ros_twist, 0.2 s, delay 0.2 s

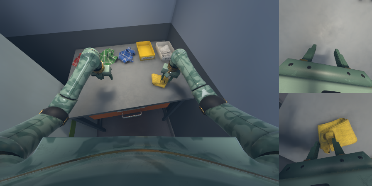R 549 -193 842, 4 9 -100, 38 92 10, 43. L 522 222 895, 25 1 -97, 4 -100 0, 60. Base. Head 0 60. Camera 124 0 1384, 50 0 -87, 0 -100 0

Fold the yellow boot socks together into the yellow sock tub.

right_twist: {linear: {x: -0.019, y: -0.026, z: 0.004}, angular: {x: -0.03, y: 0.00, z: -0.15}}
right_gripper: {position: 0.074}
left_twist: {linear: {x: 0.000, y: 0.000, z: 0.000}, angular: {x: 0.00, y: 0.00, z: 0.00}}
left_gripper: {position: 0.060}
cmd_vel: {linear: {x: 0.000, y: 0.000}, angular: {z: 0.00}}
head: {pan: 0.00, tilt: 0.00}
